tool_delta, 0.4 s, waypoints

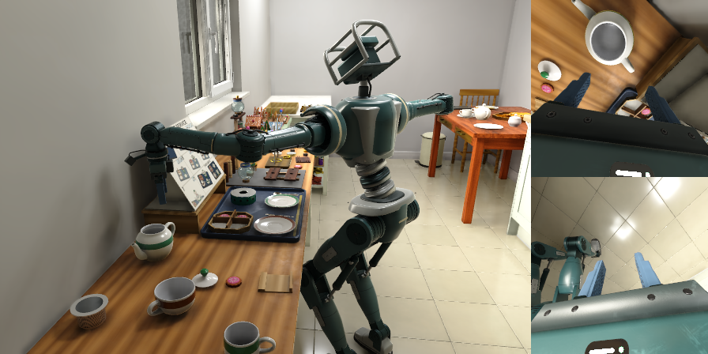R 542 539 1936, 0 100 0, 69 0 73, 49. L -344 468 1199, 4 100 1, -20 -1 98, 91. Base. Camera 1411, -1 33 95, 100 2 0

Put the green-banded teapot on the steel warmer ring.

R500500500 L543465555500504475500 B500500500
